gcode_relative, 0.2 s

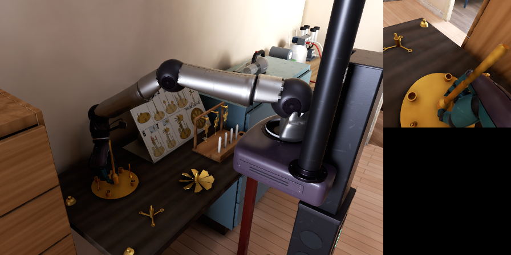R 567 266 31, -23 -26 -94, -35 92 -17, 9, tips 15 29 124, 15 64 126, 7 43 73, -10 40 65, -22 39 59. Base. Camera -196 796 740, 53 -69 -49, -79 -62 2

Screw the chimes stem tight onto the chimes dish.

G91 G1 X-0.1 Y0.3 Z-0.1 A0.0 B0.1 C-3.0 S0.0
M100 (thumb) 0.7 7.0 -3.0
M100 (index) 0.9 -5.9 -2.9
M100 (middle) 0.0 0.0 -1.6
M100 (ring) 0.0 0.0 -1.4
M100 (little) 0.5 0.5 -1.3
